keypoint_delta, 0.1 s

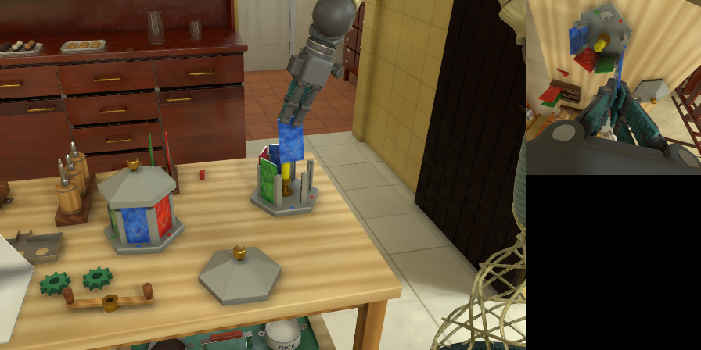R 63 385 936, -35 93 -6, 21 1 -98, 3. Camera 641, 0 50 87, 100 0 0

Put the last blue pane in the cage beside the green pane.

R498500500504502496502502504
